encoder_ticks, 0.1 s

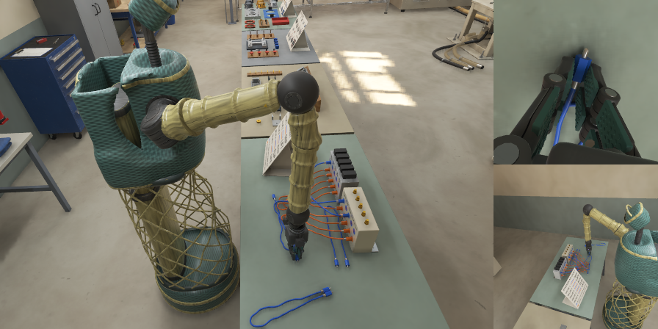R joints 119 22 -14 117 31 2 27, 529 -470 19, 0 -6 -100, -100 -10 1, 14. Torso joints 835. Base. Camera 307 -1196 1141, 4 76 -65, 99 -10 -5
3397,2298,1890,3376,2402,2075,2360,14,835,0,0,2048

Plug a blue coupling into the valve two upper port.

3389,2288,1888,3372,2407,2071,2363,7,834,0,0,2048
